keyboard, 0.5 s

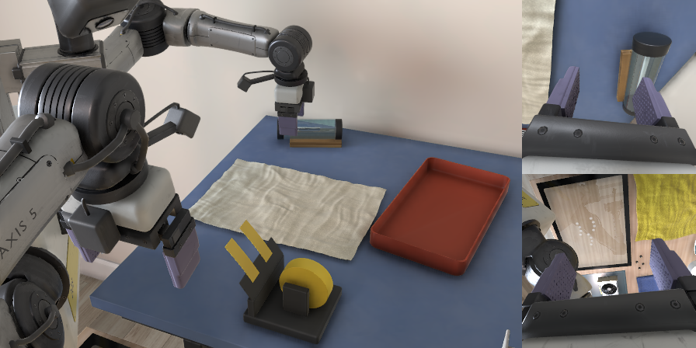R -133 367 452, 8 98 19, 92 0 -40, 94. L 49 582 1165, 2 99 13, 24 -13 96, 68. Base. Camera 669, -2 53 85, 100 3 0

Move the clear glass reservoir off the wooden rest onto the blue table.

L> d8 r1 w47 k1 q7
